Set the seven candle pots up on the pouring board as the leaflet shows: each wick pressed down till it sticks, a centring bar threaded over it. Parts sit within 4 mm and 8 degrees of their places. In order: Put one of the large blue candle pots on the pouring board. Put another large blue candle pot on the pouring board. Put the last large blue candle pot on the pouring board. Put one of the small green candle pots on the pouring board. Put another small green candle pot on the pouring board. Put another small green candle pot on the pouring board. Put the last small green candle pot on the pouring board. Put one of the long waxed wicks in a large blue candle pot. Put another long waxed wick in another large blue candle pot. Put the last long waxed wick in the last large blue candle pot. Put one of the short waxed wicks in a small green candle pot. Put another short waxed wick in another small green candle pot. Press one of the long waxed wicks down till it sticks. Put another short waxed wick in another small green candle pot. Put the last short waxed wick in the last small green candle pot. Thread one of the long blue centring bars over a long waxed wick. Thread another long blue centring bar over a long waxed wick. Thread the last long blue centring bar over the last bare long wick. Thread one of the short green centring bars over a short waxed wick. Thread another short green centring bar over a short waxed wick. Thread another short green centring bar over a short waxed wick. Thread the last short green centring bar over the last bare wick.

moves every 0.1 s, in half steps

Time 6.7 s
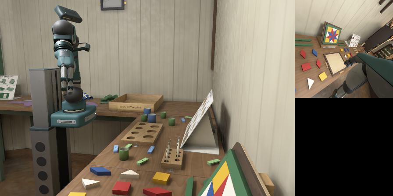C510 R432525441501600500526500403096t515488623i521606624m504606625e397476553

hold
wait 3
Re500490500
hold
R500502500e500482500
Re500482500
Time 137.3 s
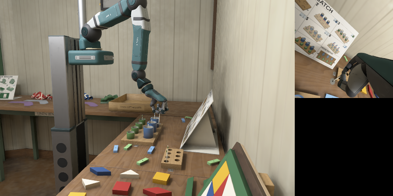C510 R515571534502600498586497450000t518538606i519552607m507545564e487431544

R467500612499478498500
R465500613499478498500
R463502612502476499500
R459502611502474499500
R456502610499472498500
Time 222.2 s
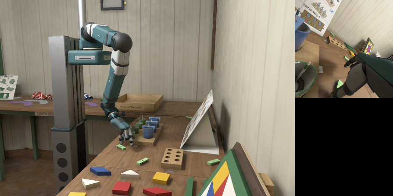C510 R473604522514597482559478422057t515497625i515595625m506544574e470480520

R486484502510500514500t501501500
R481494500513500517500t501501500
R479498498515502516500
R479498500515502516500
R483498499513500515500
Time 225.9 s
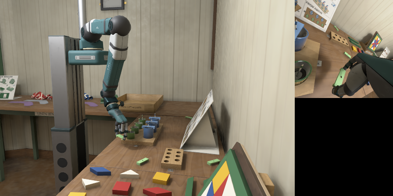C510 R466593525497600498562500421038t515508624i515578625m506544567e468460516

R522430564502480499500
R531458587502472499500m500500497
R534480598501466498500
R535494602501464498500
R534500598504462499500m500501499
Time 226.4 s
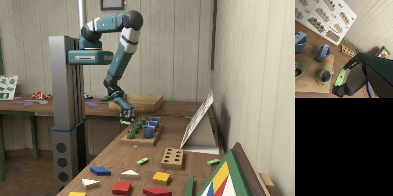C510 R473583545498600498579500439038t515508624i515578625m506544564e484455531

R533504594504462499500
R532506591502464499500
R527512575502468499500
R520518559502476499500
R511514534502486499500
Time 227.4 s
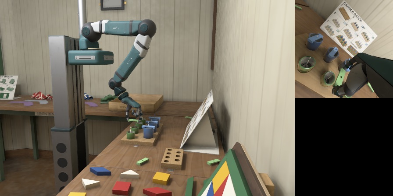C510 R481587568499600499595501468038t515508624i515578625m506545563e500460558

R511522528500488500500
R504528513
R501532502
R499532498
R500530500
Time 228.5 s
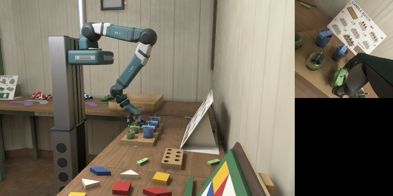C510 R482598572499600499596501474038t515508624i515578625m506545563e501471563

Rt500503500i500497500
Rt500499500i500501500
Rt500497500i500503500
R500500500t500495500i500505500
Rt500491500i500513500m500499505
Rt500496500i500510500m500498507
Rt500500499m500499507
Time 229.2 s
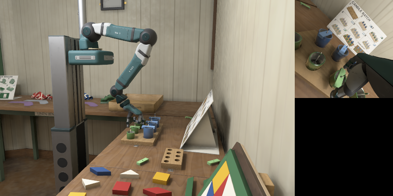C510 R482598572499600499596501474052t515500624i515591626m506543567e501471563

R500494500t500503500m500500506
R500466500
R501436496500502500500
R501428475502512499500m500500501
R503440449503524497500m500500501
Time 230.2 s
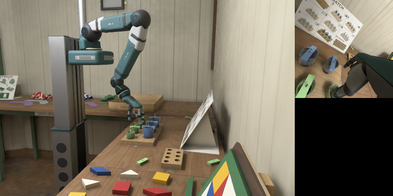C510 R484582549503600504581500441050t515502624i515592626m506543574e490450540

R504500390503540495500
R504500384505538494500
R506500381505538494500
R503500380505534494500
R503498380503532495500
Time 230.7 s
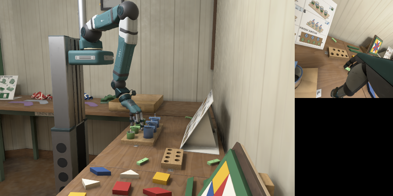C510 R486582521509599506556500417050t515503624i515592626m506543574e476445524

R503498380503530495500
R503500380502528493500
R503506380502528493500
R503520386502526493500
R501550408503518495500
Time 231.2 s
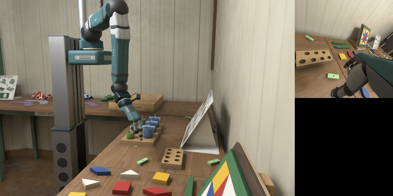C510 R488584491517598506534500406050t515503624i515592626m506543574e465445516

R501576435501512498500
R498586465499506498500
R496576489
R496546501
R499518502
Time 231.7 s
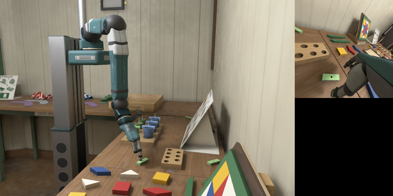C510 R488602482518598506528500404050t515503624i515592626m506543574e463463513

hold
hold
R495498506502496506500
R491498513505490511500
R489498518507488515500
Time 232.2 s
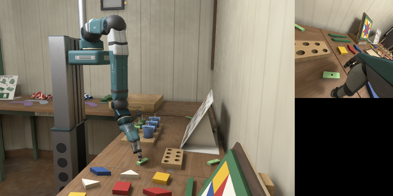C510 R487602483515599508531503405050t515503624i515592626m506543574e463462513

R489500518507486515500
R489500518507486517500
R489500518509486516500
R491498517508486514500
R491500517508484514500
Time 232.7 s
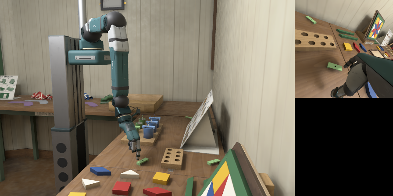C510 R484602488500599515542514410050t515503624i515592626m506543574e463459513

R489500518508484514500
R489504518508486512500
R492520515505488509500
R498536507504492507500
R513532488504494505500
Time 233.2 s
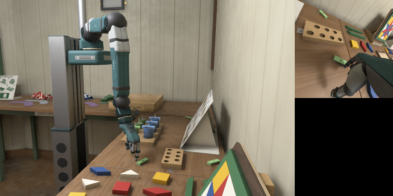C510 R481606492489597520550523417050t515503624i515592626m506543574e464461513

R530516468501496502500
R545504463500496500500
R553504469500494500500
R554504479500492500500i500505500
R547500490500494500500
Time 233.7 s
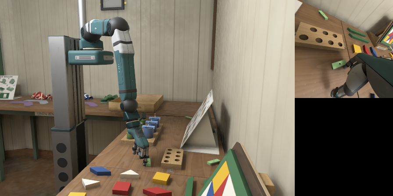C510 R492607484487597520554524419048t515503624i514587626m506543574e467465515

R530482497499498498500i501507499
R514466498498504494500
R505468496495510491500i500501500
R501484498494514487500i500498500
R501496498494514487500
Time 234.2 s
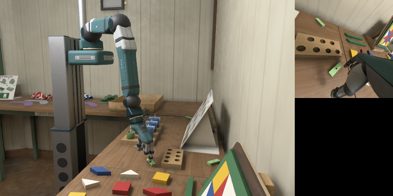C510 R496602483494598517551518416051t515503624i515593625m506543574e468461516

R503500497493514485500
R503500497493514485500
R501500498493514485500
R501500498493514485500
R503500497493514485500
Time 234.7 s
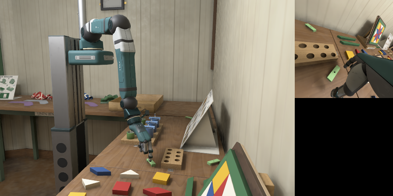C510 R497602482508599511542507409050t515503624i515591625m506543574e468462516

R503500497493514485500
R503500497495512485500
R501500498497508490500
hold
hold
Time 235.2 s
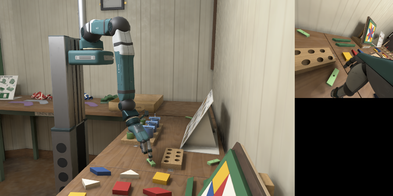C510 R498602481518598507534500406050t515503624i515591625m506543574e467464516

hold
R517518501500496500500
R532534501500494500500
R528540502
R513534500
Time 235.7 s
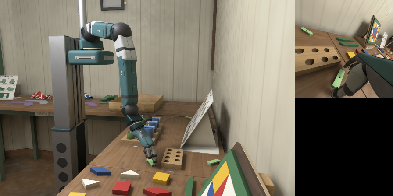C510 R503608482518598508537501407050t515503624i515591625m506543574e469470517

R502520501
R500506500
hold
hold
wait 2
R499500498
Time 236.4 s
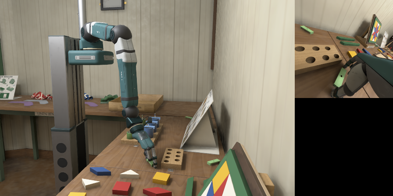C510 R503610481518598507537500407050t515502624i515591625m506543574e469473518

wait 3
Rt500504500i500494500
hold
Rt500505500i500494500
Rt500505500i500494500
Ri500494500
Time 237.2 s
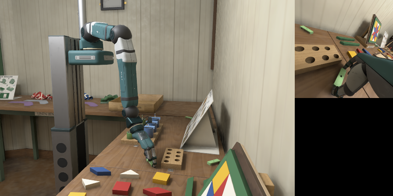C510 R503610481518598507537500407042t515506624i515584625m506543574e469473518

Rt500504500i500494500
Rt500504500i500495500
Rt500502500i500498500
Rt500507500i500494500m500500498
Rt501511500i501491500m500500497
R500484500i501490499m500500497
R500454500t500512500i501489499m500500497
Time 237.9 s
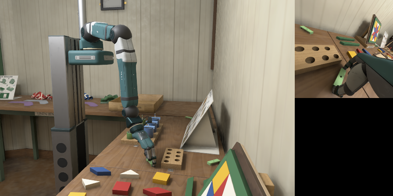C510 R503609481518598507537500407037t515509625i515579626m506543571e469472518

R500422500t500511499m500500497
R500402500m500500497
R499396511500498500500m500500497
R496400528500496500500
R492420555501494502500m500500497
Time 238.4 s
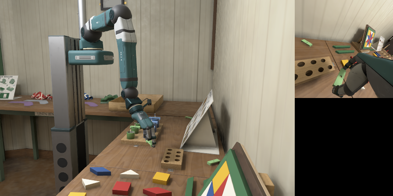C510 R502586483518598507538499407037t515509624i515579626m506543567e469448518

R488448583501490502500
R485474603500488500500
R486490611500486500500m500501498
R486500613502484501500
R486502613502484501500
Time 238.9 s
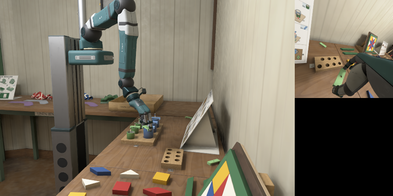C510 R498578508517598508548499412038t515509624i515579626m506544563e474439525

R484502613502482499500
R484500613500480500500
R484500613500478500500
R486502613502476499500
R486502613502474499500
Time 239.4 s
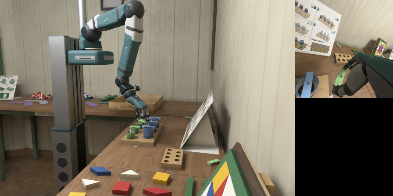C510 R494578536515598511563500422038t515509624i515579626m506544563e485442535

R486502613502472499500
R486500611500470500500
R484500613501468502500
R486500611502464499500
R486502611502464499500
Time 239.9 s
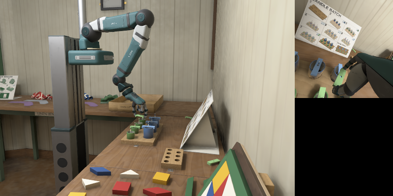C510 R489578564510598515582500442038t515509624i515579626m506544563e497449554

R487506607502462499500
R487514600500462500500
R490526585500466500500
R492542563502476499500
R495540537502486499500
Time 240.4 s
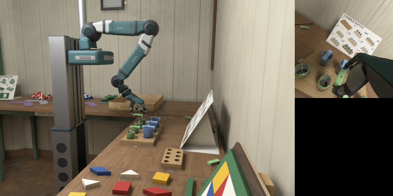C510 R486584587506598517595500469038t515509624i515579626m506544563e504459579

R497522518
hold
hold
hold
R506506519500492500500
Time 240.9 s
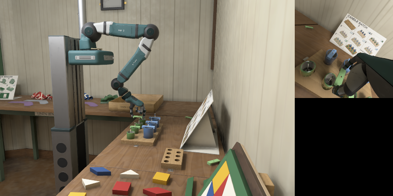C510 R486586589505598518596500471038t515509624i515579626m506544563e504462582

R508514533500484500500
R507522529
R504528511
R501532502
R501532498
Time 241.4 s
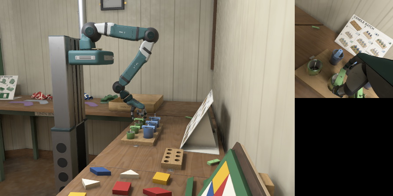C510 R487592594504598518598500478038t515509624i515579626m506544563e504467588

R502530499
R500528500
R500518500
hold
hold
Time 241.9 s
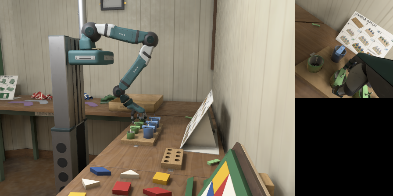C510 R487598593504598518598500478038t515509624i515579626m506544563e504472588

hold
Rt501508500i501492499
Rt500503500i500497500
Rt500499500i500501500
Rt500497500i500503500
Rt500495500i500505500
Rt500491500i500512500m500499505
Rt500496500i500509500m500500506
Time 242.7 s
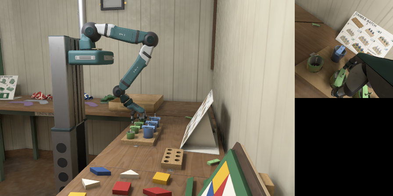C510 R487598593504598518598500478047t515503624i515587626m506544564e504472588

Rm500500506
R500496500m500500506
R500468500t500501500
R503438503498498501500m500500503
R516428518496488499500
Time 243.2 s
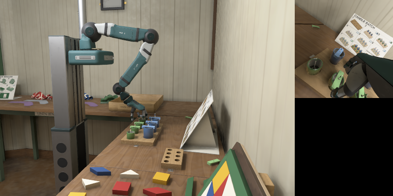C510 R488591594504598518598500478051t515502624i515591626m506544573e504466588

R534438536493476498500m500500501
R549460552489468499500
R556480560489464497500
R560494565488462495500
R563498569486462496500
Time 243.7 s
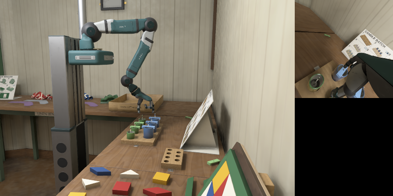C510 R499582606502600510600497506051t515502624i515591626m506544574e502449601

R566498572486462496500
R566498574488464493500
R570498577487464491500
R572500578485464492500
R575500582485464492500
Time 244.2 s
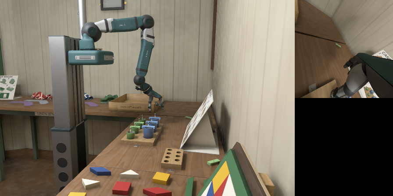C510 R517582624507600498592495538051t515502624i515592626m506544574e498444614

R576498585485466492500
R576498585484466490500
R579498587484466490500
R579500587486468490500
R576500585486470488500
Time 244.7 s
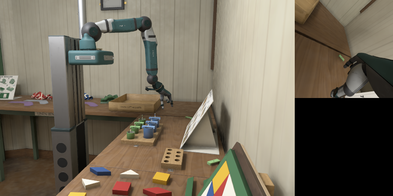C510 R538582645517598487576495565051t515502624i515592626m506544574e495445623

R576500585486470488500
R576500585486470488500
R576508584486472488500
R573520580486472488500
R558550566489478491500
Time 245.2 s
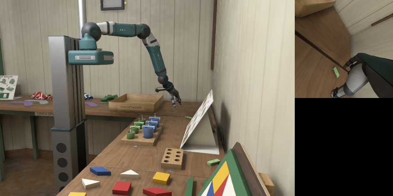C510 R559584666531593480556499583051t515502624i515592626m506544574e493457629

R539578547493486492500
R518586524498492494500
R505576509
R498546501
hold
